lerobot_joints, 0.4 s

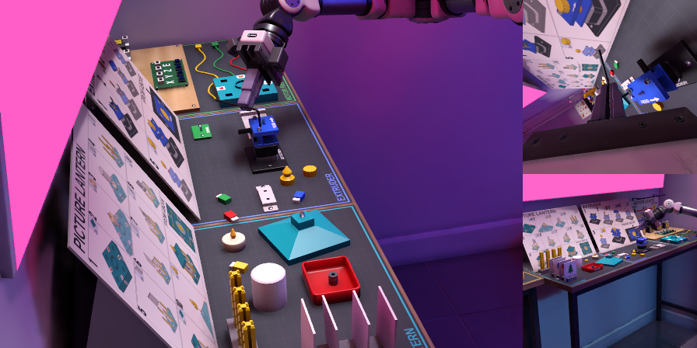R joints 70 72 -83 111 107 -55 58, 757 56 123, 30 78 -55, -29 -48 -83, 3. Torso joints 585. Camera 614 1486 763, 8 -87 -48, -100 -5 -7
{"j1.pos": 69.7, "j2.pos": 71.6, "j3.pos": -82.9, "j4.pos": 110.7, "j5.pos": 106.8, "j6.pos": -54.9, "j7.pos": 57.8, "grip.pos": 3, "t1.pos": 585.1}

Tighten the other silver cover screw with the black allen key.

{"j1.pos": 58.3, "j2.pos": 77.2, "j3.pos": -80.1, "j4.pos": 97.2, "j5.pos": 116.6, "j6.pos": -71.3, "j7.pos": 43.3, "grip.pos": 0, "t1.pos": 585.3}
